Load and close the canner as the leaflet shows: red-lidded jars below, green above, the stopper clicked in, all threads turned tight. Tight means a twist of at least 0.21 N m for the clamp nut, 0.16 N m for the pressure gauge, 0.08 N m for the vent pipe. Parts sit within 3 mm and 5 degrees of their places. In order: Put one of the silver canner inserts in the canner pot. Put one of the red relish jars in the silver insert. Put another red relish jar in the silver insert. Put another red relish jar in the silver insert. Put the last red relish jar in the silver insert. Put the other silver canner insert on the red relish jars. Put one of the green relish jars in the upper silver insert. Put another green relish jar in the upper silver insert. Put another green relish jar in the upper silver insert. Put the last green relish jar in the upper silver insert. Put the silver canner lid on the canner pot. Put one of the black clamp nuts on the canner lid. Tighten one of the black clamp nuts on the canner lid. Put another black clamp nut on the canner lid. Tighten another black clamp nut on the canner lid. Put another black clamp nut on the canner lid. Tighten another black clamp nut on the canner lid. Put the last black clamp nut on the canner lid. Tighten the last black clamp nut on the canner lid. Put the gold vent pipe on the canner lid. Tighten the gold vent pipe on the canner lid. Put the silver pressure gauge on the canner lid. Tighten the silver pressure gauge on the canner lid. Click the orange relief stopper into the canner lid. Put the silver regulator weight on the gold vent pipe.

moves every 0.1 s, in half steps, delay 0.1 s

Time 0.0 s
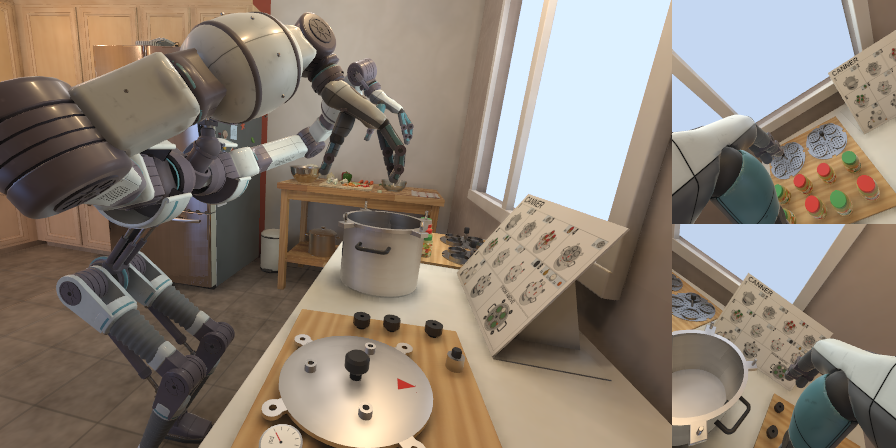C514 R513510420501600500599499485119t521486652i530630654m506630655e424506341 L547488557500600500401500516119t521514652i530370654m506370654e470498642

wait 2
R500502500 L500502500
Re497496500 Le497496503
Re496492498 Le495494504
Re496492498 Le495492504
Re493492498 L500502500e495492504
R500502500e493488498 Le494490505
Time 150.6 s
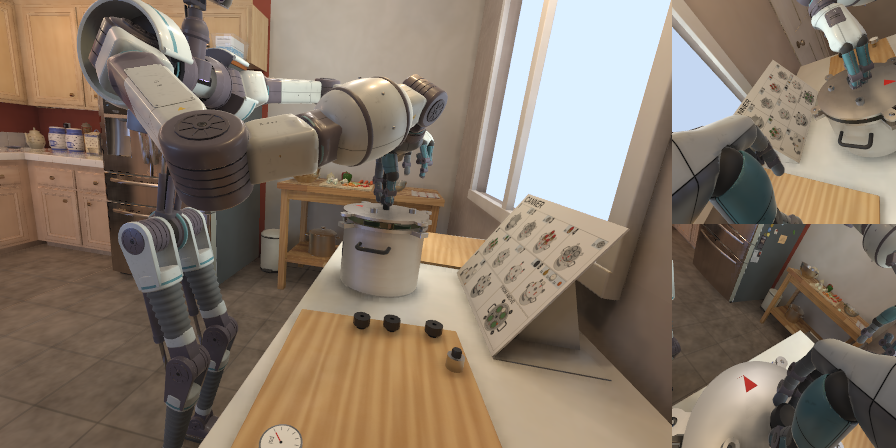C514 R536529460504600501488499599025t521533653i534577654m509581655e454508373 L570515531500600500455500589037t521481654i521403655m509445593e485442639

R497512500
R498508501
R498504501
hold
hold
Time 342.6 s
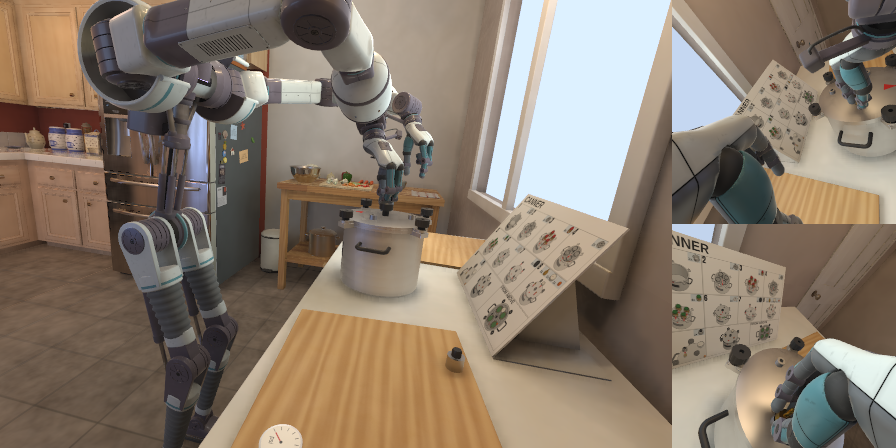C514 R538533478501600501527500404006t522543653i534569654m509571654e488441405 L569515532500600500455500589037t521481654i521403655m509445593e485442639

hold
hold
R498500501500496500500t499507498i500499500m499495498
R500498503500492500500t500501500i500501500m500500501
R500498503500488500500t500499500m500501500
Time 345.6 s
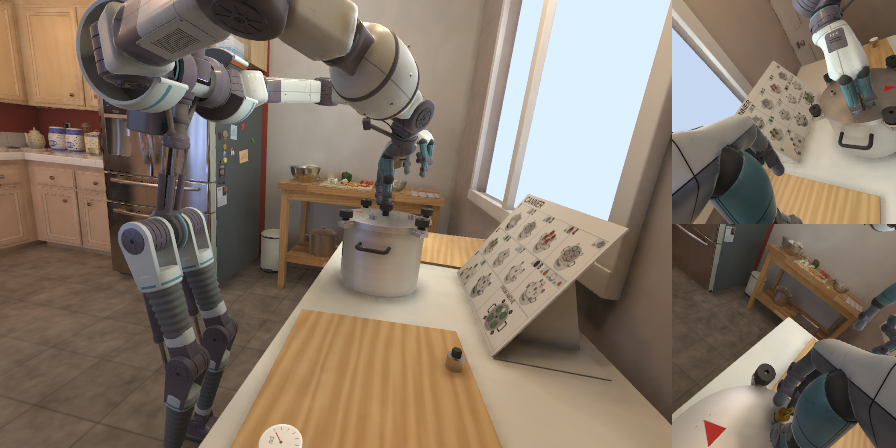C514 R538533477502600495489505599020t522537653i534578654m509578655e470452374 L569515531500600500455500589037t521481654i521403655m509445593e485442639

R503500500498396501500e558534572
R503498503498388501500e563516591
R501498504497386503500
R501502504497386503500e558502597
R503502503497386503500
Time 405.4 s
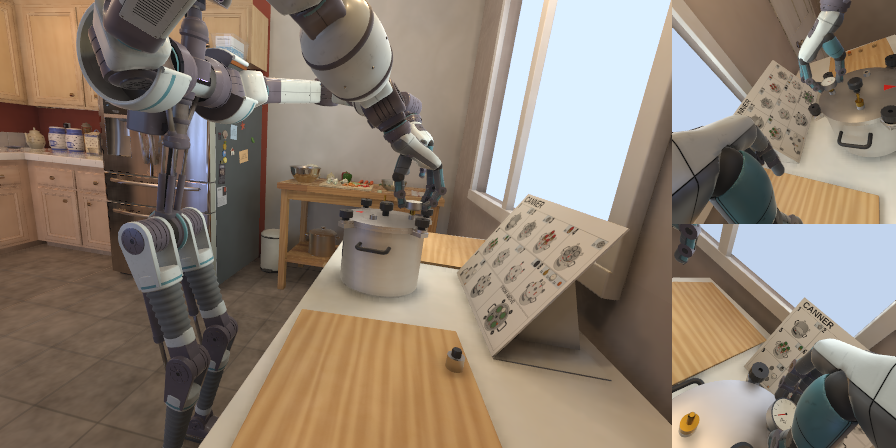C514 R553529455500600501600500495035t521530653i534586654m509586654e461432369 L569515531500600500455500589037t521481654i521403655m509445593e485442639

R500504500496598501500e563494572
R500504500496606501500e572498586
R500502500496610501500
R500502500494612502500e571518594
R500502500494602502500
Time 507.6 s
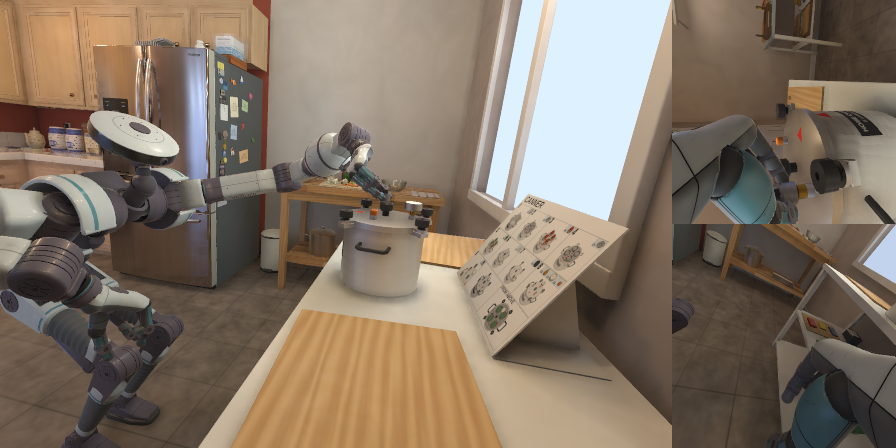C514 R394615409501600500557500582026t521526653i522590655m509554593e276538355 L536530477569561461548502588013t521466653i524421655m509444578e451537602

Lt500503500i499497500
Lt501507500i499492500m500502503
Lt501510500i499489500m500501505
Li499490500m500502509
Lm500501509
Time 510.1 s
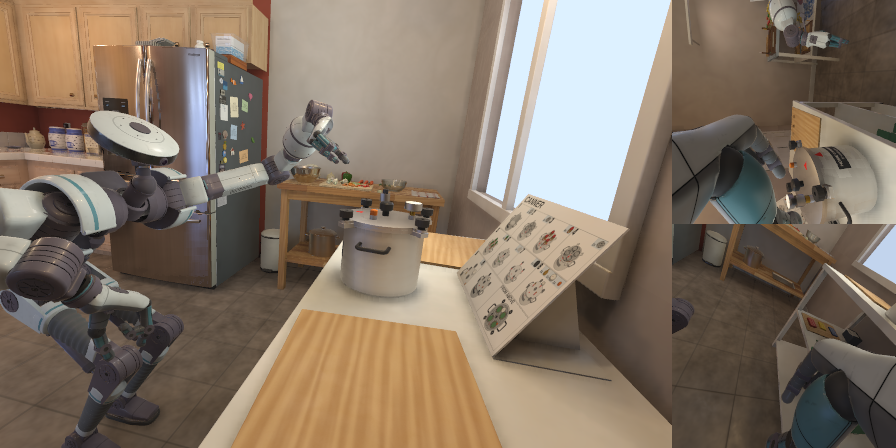C514 R394615409501600500557500582026t521526653i522590655m509554593e276538355 L503509518569561461548502588029t522477653i522408655m509446593e430533640

hold
hold
hold
hold
hold
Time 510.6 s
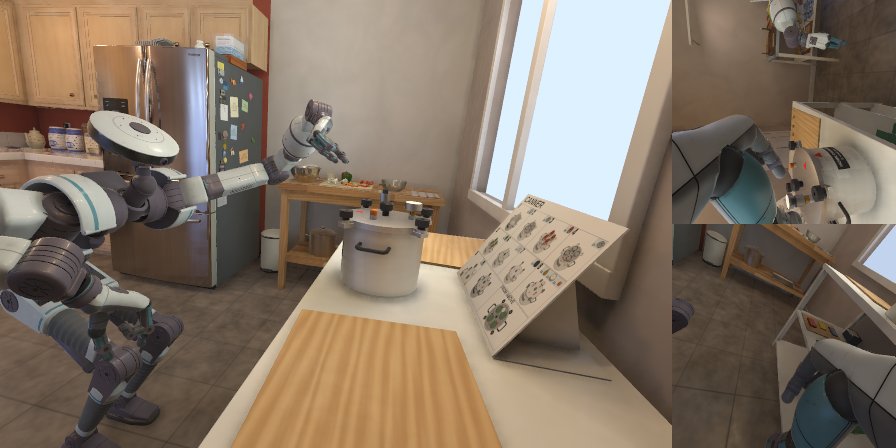C514 R394615409501600500557500582026t521526653i522590655m509554593e276538355 L503509518569561461548502588029t522477653i522408655m509446593e430533640

hold
hold
hold
hold
hold
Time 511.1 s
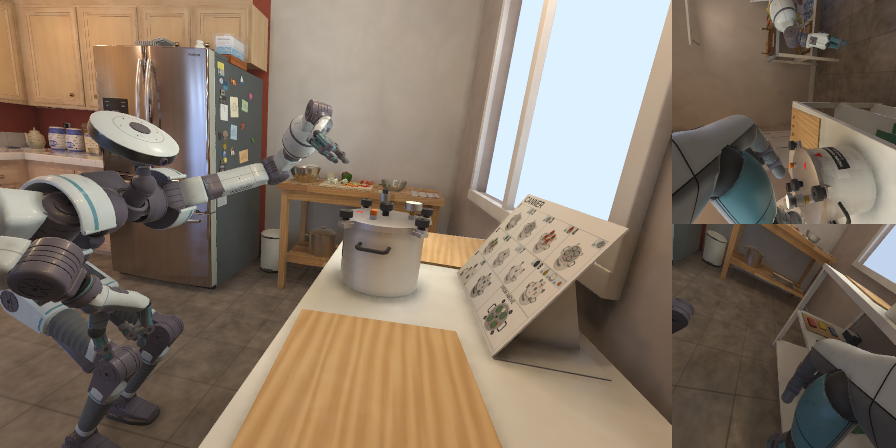C514 R394615409501600500557500582026t521526653i522590655m509554593e276538355 L503509518569561461548502588029t522477653i522408655m509446593e430533640

done
